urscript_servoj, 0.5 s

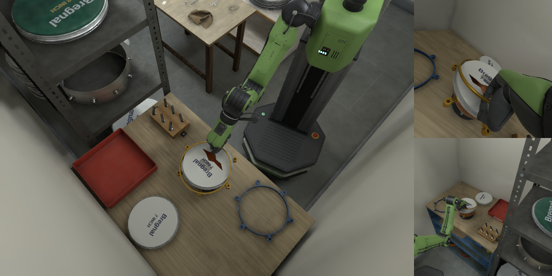R joints 36 9 106 -105 11, 595 -224 135, 0 0 -100, 97 -24 0, 0, tips 17 39 106, 19 50 107, 7 44 64, -10 42 57. Torso joints 640. Base. Camera 1024 -61 1116, -41 -20 -89, -45 89 0
servoj([0.6196, 0.1484, 1.8489, -1.8329, 0.1988])
rq_move(255)
set_thumb([0.017, 0.039, 0.106])
set_index([0.019, 0.050, 0.107])
set_middle([0.007, 0.044, 0.064])
set_ring([-0.010, 0.042, 0.057])
set_torso([0.640])
set_base([0.000, 0.000, 0.0000])

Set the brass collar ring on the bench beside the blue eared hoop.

servoj([0.7562, 0.1638, 1.8040, -1.7866, 0.1707])
set_thumb([0.018, 0.043, 0.104])
set_index([0.020, 0.047, 0.105])
set_middle([0.007, 0.045, 0.063])
set_ring([-0.010, 0.043, 0.056])
set_base([0.000, 0.000, 0.0001])
